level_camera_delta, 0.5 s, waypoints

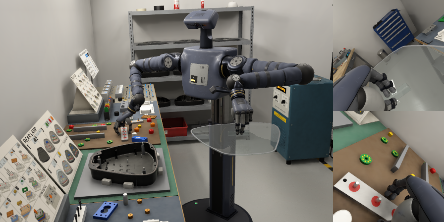R -289 707 1919, 0 100 0, -99 0 -16, 49, tips 15 15 125, 24 79 125, 6 79 126, -10 40 66, -21 39 60. L 278 487 1288, 1 98 -19, -5 19 98, 7, tips 16 -35 124, 24 -58 125, 7 -57 126, -10 -43 56, -22 -42 51. Base. Camera 734, -1 29 96, 100 4 0

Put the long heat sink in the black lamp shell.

R500506501500500500499t500500500i500500500r500500500l500500500 L500498500500500500493t502480493i498508497m499510495r500500500l501501501 B500500500
